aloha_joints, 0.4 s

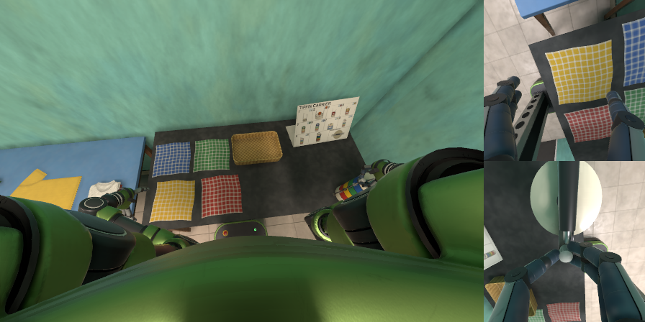R joints 71 7 106 38 -95 119, 284 -614 291, 0 0 -100, -100 1 0, 10, tips 0 -14 144, 12 13 146, -12 13 146. L joints 61 -10 114 40 -95 105, 298 470 229, 0 0 -100, 94 -35 0, 126, tips 0 75 145, 12 -74 147, -12 -74 147. Torso joints 843. Base. Camera 93 -8 1027, 43 -5 -90, -11 -99 0
[1.071, -0.176, 1.984, 0.694, -1.659, 1.835, 1.00, 0.000, 0.075, 0.145, 0.012, -0.074, 0.147, -0.012, -0.074, 0.147, 1.245, 0.119, 1.848, 0.657, -1.667, 2.076, 0.08, 0.000, -0.014, 0.144, 0.012, 0.013, 0.146, -0.012, 0.013, 0.146, 0.843, 0.000, 0.000, 0.000]

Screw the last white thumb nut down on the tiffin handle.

[1.071, -0.176, 1.983, 0.694, -1.658, 1.835, 1.00, 0.000, 0.075, 0.145, 0.012, -0.074, 0.147, -0.012, -0.074, 0.147, 1.234, 0.095, 1.875, 0.599, -1.581, 2.202, 0.00, 0.000, -0.007, 0.142, 0.012, 0.007, 0.144, -0.012, 0.008, 0.144, 0.843, 0.000, 0.000, 0.000]
